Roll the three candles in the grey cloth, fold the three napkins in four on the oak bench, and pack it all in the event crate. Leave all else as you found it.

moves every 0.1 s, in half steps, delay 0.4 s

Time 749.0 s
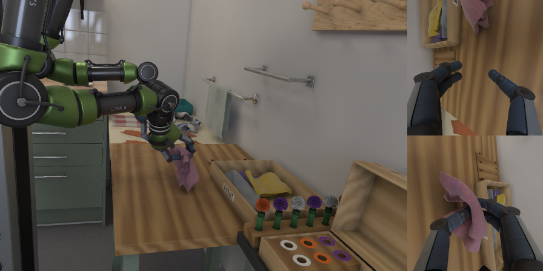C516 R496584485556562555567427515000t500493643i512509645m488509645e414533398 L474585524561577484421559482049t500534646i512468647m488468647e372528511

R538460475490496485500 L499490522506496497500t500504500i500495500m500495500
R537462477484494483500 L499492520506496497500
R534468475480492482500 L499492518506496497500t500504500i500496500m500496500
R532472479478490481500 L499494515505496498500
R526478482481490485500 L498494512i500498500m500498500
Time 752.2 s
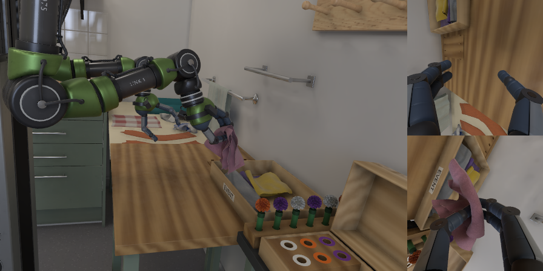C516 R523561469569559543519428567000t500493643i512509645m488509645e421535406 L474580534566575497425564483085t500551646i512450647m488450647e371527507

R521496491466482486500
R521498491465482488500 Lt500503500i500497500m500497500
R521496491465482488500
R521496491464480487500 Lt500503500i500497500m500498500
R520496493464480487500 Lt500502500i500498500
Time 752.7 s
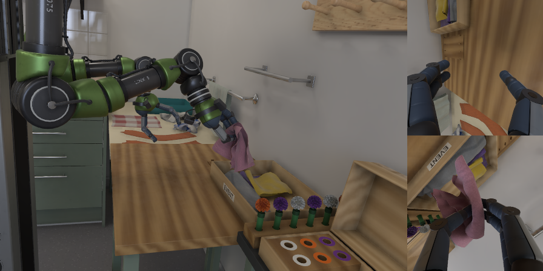C516 R529560467569561538501447585000t500493643i512509645m488509645e424535408 L474580534566575497425564483092t500555646i512446647m488446647e371527507

R518496492465480488500 Lt500502500i500498500m500498500
R518498492465480488500
R519498490464480490500 Lt500502500i500498500m500497500
R520498493466480491500
R520498493466480491500 Lt500503500i500497500m500497500
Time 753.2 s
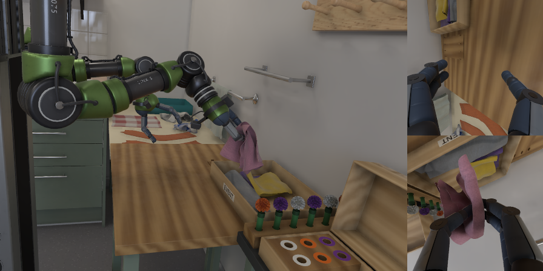C516 R533560465570564531484472595000t500493643i512509645m488509645e426535410 L474580534566575497425564483099t500559646i512443647m488443647e371527507

R522498493465480493500
R521498491464480494500 Lt500503500i500497500m500498500
R521500491464480494500
R520500493464480494500 Lt500502500i500498500m500498500
R520500493463480494500
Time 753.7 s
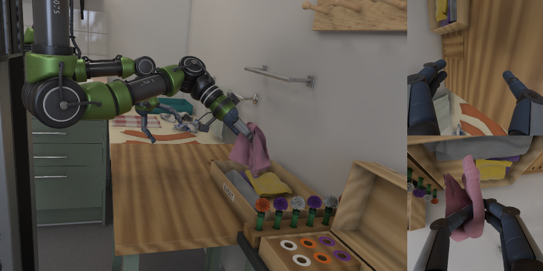C516 R538560463570567525468499595000t500493643i512509645m488509645e428535411 L474580534566575497425564483104t500561646i512440647m488440647e371527507

R520500493463480496500 Lt500502500i500498500m500497500
R520500493463480496500
R520500493462480498500 Lt500502500i500497500m500497500
R520500493462480498500
R520502493464480499500 Lt500502500i500498500m500498500
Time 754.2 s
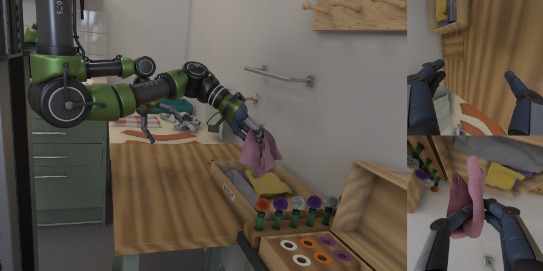C516 R543560461569570516454525585000t500493643i512509645m488509645e429535413 L474580534566575497425564483110t500565646i512437647m488437647e371527507

R522502493466480500500
R521500495466478500500 Lt500502500i500498500m500498500
R521500495467478503500
R521500495467478503500 Lt500502500i500498500m500498500
R522502493469478504500
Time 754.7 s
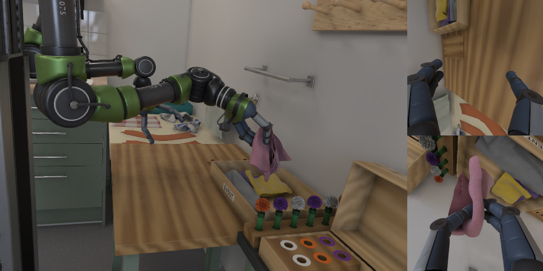C516 R548561459568573507443547567000t500493643i512509645m488509645e431535414 L474580534566575497425564483117t500568646i512434647m488433647e371527507

R521504495469476504500 Lt500502500i500498500m500498500
R521504495468476505500
R521504495466476504500 Lt500502500i500498500m500498500
R521504495466476504500
R521506495468476505500 Lt500502500i500498500m500498500
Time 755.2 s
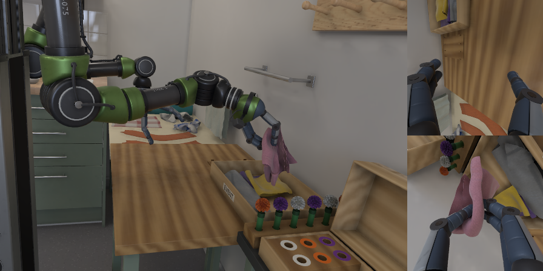C516 R553561458566575499432560543000t500493643i512509645m488509645e434535416 L474580534566575497425564483122t500570646i512431647m488431647e371527507

R521506495467476507500
R521506495467476507500 Lt500502500i500498500m500499500
R517506498469478506500
R516506500474480506500 Lm500499500
R513504498479484505500
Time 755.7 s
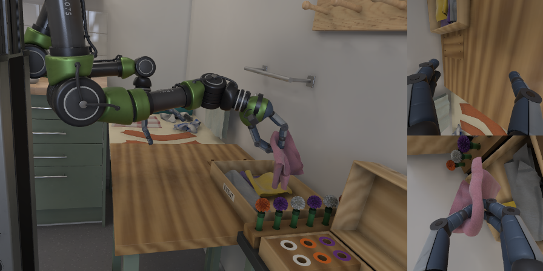C516 R558563457564577492424564514000t500493643i512509645m488509645e436535417 L474580534566575497425564483126t500573646i512428647m488427647e371527507

R508502498485488503500
R504500497
hold
hold
R498498499500500500500
